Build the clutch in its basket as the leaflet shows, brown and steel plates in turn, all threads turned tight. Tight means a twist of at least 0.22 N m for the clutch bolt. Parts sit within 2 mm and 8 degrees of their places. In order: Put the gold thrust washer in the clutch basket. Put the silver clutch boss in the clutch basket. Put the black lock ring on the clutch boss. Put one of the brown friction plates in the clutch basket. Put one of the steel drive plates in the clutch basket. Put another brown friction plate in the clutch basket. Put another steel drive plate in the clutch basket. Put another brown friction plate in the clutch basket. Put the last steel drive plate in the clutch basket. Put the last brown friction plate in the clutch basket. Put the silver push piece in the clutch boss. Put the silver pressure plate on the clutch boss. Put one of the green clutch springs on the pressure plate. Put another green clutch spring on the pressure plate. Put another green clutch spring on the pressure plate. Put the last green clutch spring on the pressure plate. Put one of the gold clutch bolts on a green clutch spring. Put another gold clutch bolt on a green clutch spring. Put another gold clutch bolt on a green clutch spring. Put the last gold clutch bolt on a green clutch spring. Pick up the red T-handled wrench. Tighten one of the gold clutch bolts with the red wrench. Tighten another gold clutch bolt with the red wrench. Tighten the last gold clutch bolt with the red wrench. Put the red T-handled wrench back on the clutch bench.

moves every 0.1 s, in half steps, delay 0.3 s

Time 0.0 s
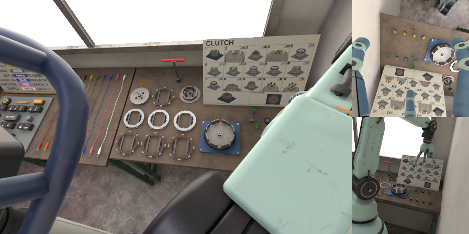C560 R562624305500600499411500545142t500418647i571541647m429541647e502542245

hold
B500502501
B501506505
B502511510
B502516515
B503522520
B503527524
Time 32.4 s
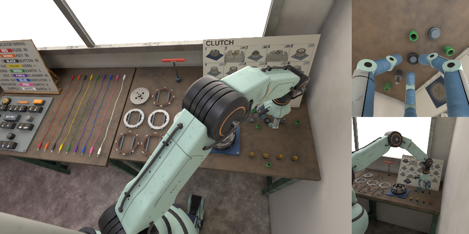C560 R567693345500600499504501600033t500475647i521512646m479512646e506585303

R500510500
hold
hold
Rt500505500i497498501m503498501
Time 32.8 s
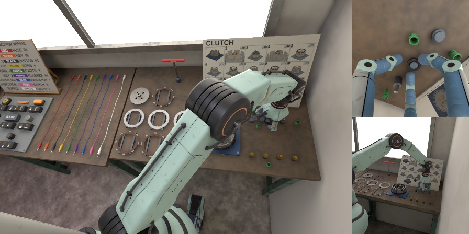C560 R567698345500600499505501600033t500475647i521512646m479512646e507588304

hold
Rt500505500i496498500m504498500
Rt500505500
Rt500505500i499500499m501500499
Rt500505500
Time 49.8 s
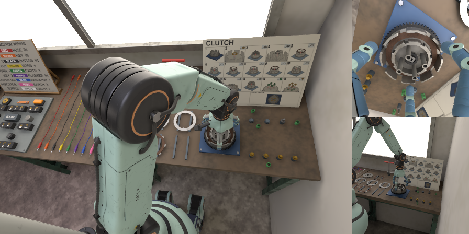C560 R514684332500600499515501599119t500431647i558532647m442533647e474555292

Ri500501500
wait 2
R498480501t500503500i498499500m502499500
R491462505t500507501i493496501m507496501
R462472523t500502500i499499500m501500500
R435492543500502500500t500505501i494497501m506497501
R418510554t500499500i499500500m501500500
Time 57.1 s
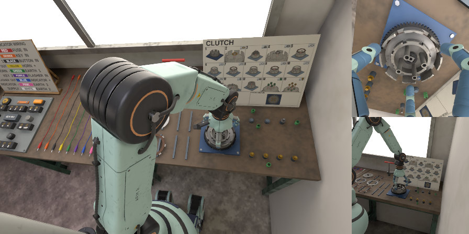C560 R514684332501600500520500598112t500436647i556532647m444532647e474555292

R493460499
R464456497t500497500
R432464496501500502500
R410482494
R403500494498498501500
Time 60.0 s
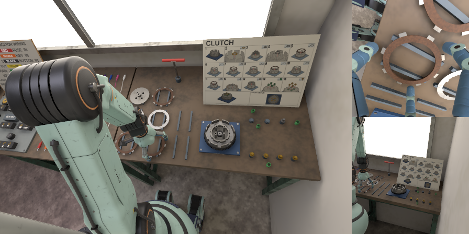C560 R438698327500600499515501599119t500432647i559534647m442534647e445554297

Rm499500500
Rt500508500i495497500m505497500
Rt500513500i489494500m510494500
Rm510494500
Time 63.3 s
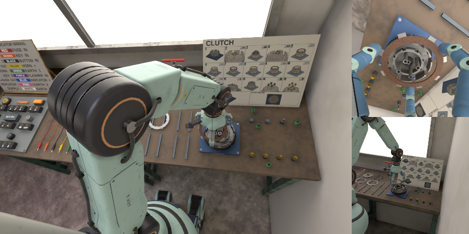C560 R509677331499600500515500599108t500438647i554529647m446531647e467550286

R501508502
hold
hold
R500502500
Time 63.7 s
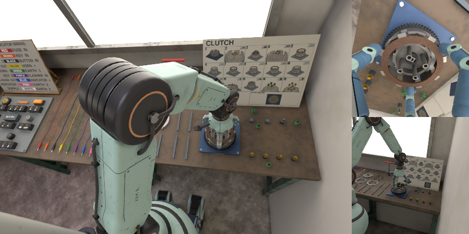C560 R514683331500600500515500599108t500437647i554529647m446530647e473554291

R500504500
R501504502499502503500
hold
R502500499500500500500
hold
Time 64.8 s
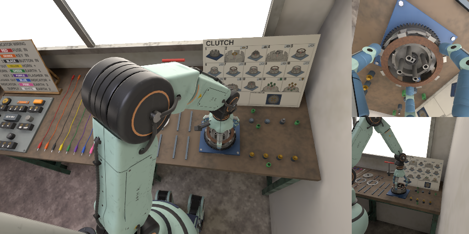C560 R514684331499600500515501599109t500437647i555530647m445530647e474555292

Rt500495500i504502500m496502500
hold
Ri502502500
Rm499501500
Ri500502500m500501500
hold
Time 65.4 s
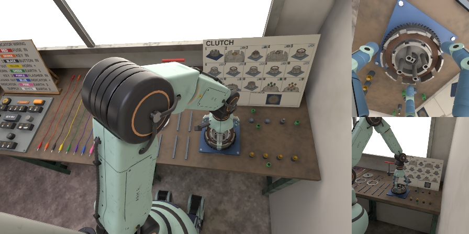C560 R514684331499600500515501599118t500432647i558532647m441532647e474555292

Rm500501500
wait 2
R500480500t500503500i498499500m503499500
R495464503t500507501i493496501m508496501
R467468514t500502500i498499500m502499500
R437480526t500505501i494497501m506497501
R416494535t500499500i499500500m501499500
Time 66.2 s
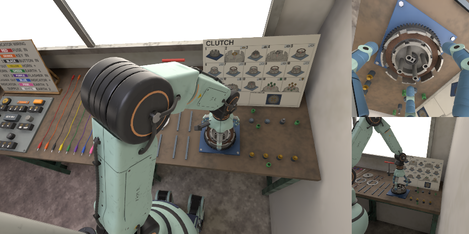C560 R514682332499600500515501599119t500432647i558533647m442534647e473554291

R408506537i502501499m498501499
R408512539501502502500t500498499
R408512539
R407516538
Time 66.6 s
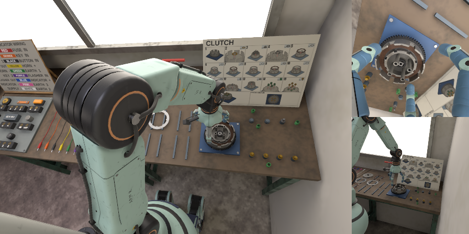C560 R505678335500600500515500599108t500437647i553531648m447531647e467551289

R407518538501502502500
R409520538
R409520538
R409522538
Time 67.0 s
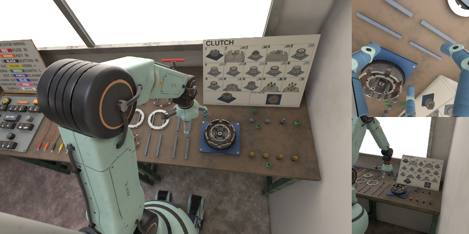C560 R482681345500600499516501599113t500436647i556532647m444532646e460552292

R411524537500502500500
R413526536
R419528535
R441528526
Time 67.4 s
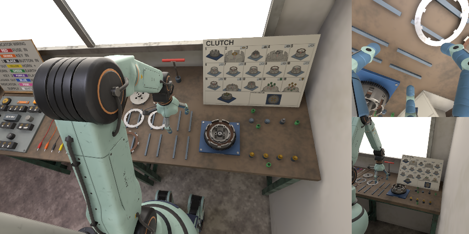C560 R465684352500600499517500598113t500435646i556532647m444532646e454555299

R465524515
R483514507
R494506501
R500500500501500502500
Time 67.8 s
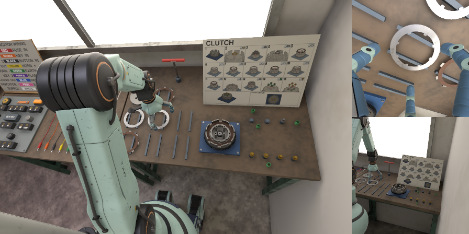C560 R447690360501600499518501598113t500435646i556532646m444532646e448560306

R500500500
hold
R500504500
R502516499
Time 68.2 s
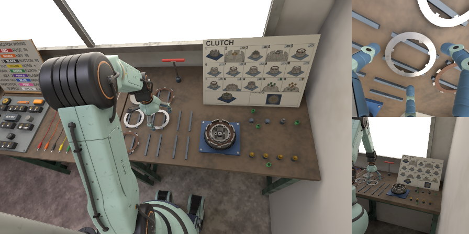C560 R444693361500600500518500598113t500435646i556532646m444532646e447561308

R503530501
R501532502
R500528500
R500516500
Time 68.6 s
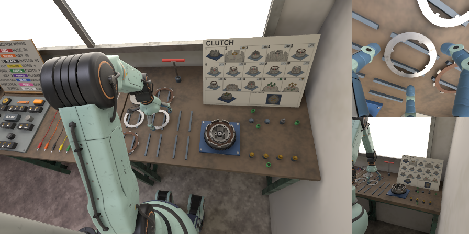C560 R444694361500600500518500598113t500435646i556532646m444532646e447562309

hold
hold
Rt500508500i494497500m506496500
Rt500514500i489494500m511493500
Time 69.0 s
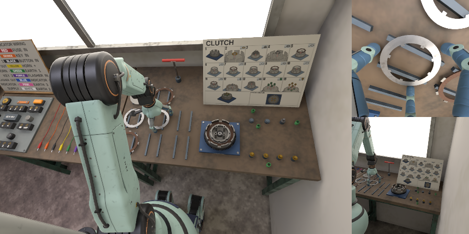C560 R444700361500600500518500598113t500435646i556532646m444532646e447565312

Rt500512500i489494500m511493500
Rt500499500i497498501m503498501
Rt500502500i493496501m508496501
Rt500506500i489494501m511494501
Ri490494500
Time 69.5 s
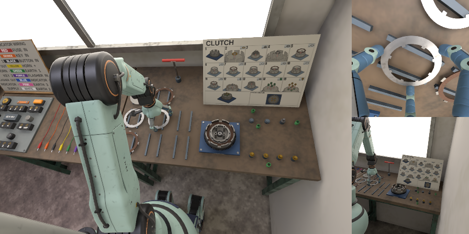C560 R444700361500600500518500598103t500442647i552530646m448530646e447565312

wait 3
Ri490496500
hold
R500498500
R500480500
R505460497
R533446486
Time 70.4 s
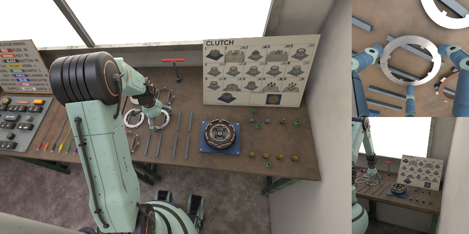C560 R444700361500600500518500598103t500441646i552529647m448530646e447565312

R565444473
R584448465
R590454464
R595458461
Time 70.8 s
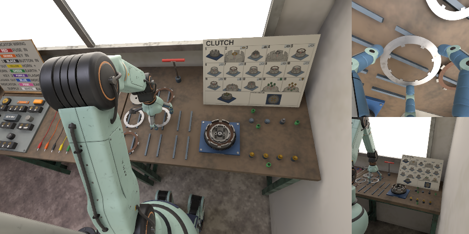C560 R449691359500600500518500598103t500441646i551530647m448529647e448560307

R595462461499502498500
R597466460
R598470462i491495500m510494500
R600476461
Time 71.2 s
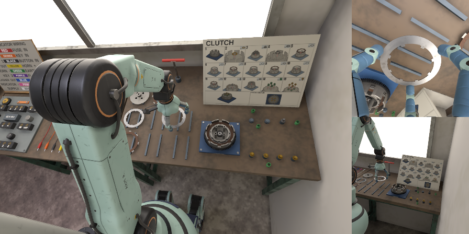C560 R468681351499600500518500598103t500441646i551530647m448529647e455553296

R601480460
R603488459499502498500
R601500460
R590522464
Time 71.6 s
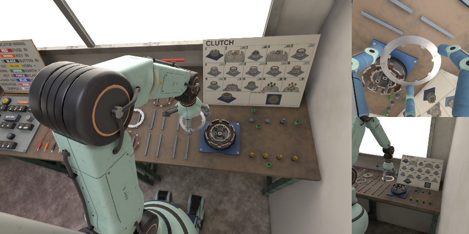C560 R490675342499600500519500598103t500441646i552529647m448529646e461550289

R575538470
R547542481
R520538491
R505524497
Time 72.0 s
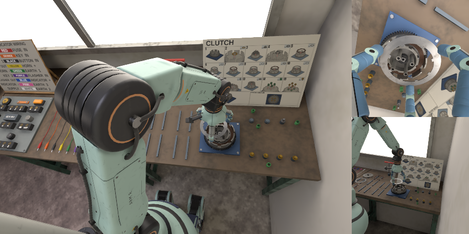C560 R510677334499600500520500598103t500441646i552529647m448529646e468551288

hold
hold
hold
R498502501
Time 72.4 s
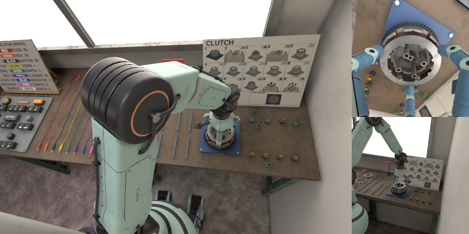C560 R514683332499600500520500598103t500441646i552529647m448529646e474555291

R498504501
hold
hold
hold
R499500498
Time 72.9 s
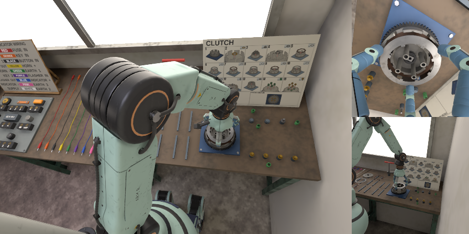C560 R514684332500600500520500598103t500441646i552529647m448529646e474555292

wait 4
Rt500503500i496497500m505497500
Rt500499500i500500501m500500501
Rt500498500i502501500m498501500
Rt500496500i503502500m496502500
Rt500496500i503502500
hold
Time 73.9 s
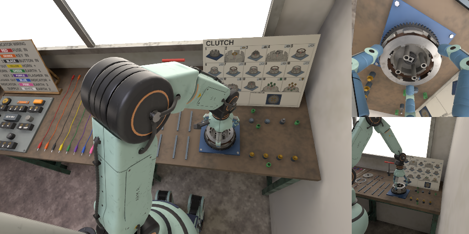C560 R514684332500600500520500598104t500440646i552529647m448529647e474555292

Rm499501500
hold
Rm500501500
hold
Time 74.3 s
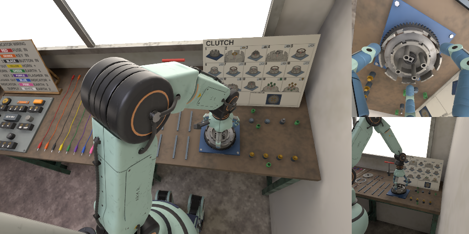C560 R514684332500600500520500598112t500436646i556532647m444531647e474555292

hold
R496478502t500497500i503502500m497502500
R490460510
R462468535
R435488561
R420502574
R417508577500498500500
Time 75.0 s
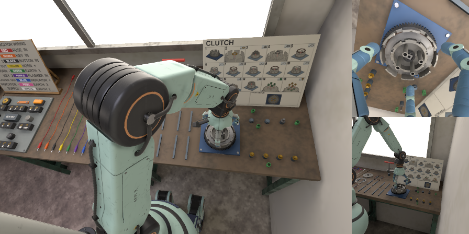C560 R513679333500600500520500598117t500434647i558533647m442533647e472553290

R418512575
R417512577501498502500
R417514577501498502500
R418516575501496502500
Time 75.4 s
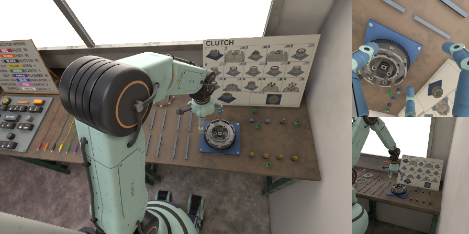C560 R497679348500600499519501598119t500433647i559533647m441534647e466554295

R418518575
R420520574501498502500
R421522576501498502500
R421524576501498502500
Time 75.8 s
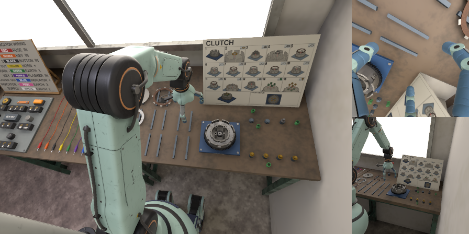C560 R479682364500600499518501598119t500433647i559533647m441534647e461559304

R421526573
R426528568503498501500
R444528551
R464524534
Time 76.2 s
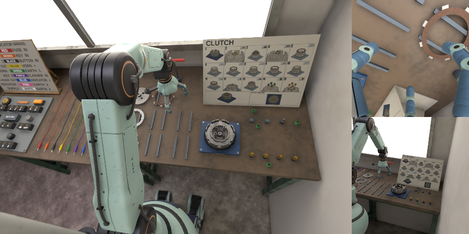C560 R464686378500600499516501599119t500433647i559533647m441534647e454568314

R482514517
hold
hold
hold
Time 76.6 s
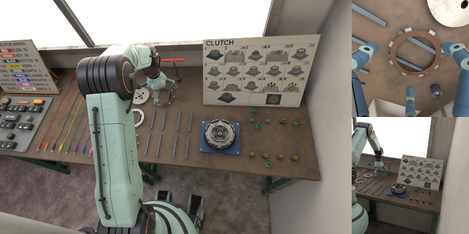C560 R449692392500600499515501599119t500433647i559533647m441534647e449577323

R501516502
R501532502
R501536502
R501530502
